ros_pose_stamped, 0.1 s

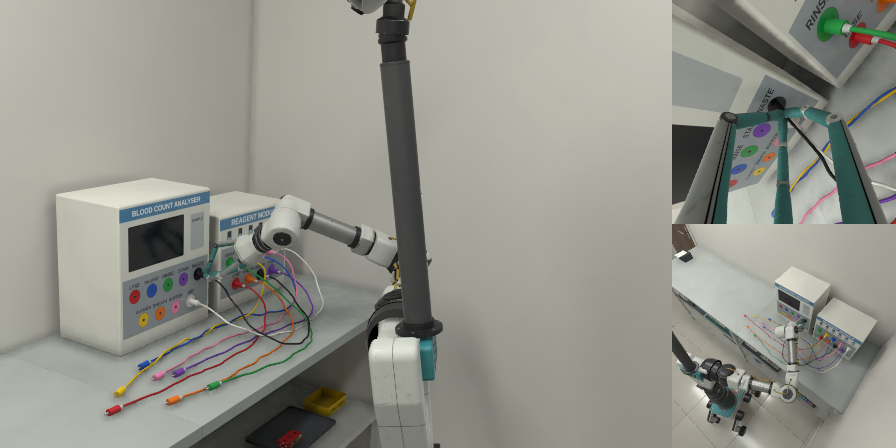R 624 -529 1053, 77 -27 -57, -54 18 -82, 1, tips 0 -5 198, 7 2 199, -7 2 199. Base. Camera -3 1280 1660, 15 -96 -23, -98 -17 6
pose: {position: {x: 0.6242, y: -0.5285, z: 1.0526}, orientation: {x: -0.516, y: 0.721, z: -0.379, w: 0.265}}
gripper: {position: 0.0007}
thumb: {thumb_x: 0.0000, thumb_y: -0.0053, thumb_z: 0.1977}
index: {index_x: 0.0072, index_y: 0.0022, index_z: 0.1990}
middle: {middle_x: -0.0072, middle_y: 0.0018, middle_z: 0.1988}
base: {forward: 0.0000, left: 0.0000, turn_left: 0.000}

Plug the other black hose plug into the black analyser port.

pose: {position: {x: 0.6216, y: -0.5261, z: 1.0567}, orientation: {x: -0.517, y: 0.721, z: -0.378, w: 0.264}}
gripper: {position: 0.0237}
thumb: {thumb_x: 0.0000, thumb_y: -0.0223, thumb_z: 0.1997}
index: {index_x: 0.0182, index_y: 0.0112, index_z: 0.2000}
middle: {middle_x: -0.0182, middle_y: 0.0108, middle_z: 0.1998}
base: {forward: 0.0001, left: -0.0003, turn_left: 0.000}
